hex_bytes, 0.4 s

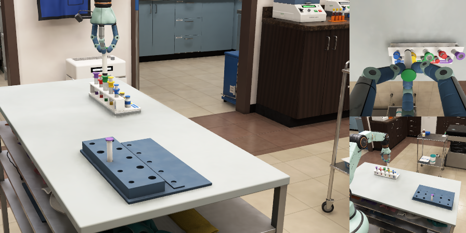R -247 308 1722, 1 100 0, 4 0 100, 13, tips 0 -13 146, 13 8 146, -13 8 146. Base. Camera 540, 1 31 95, 100 -2 0

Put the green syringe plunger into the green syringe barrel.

87DB41850800800800FFF800800800800800800800800800800800800
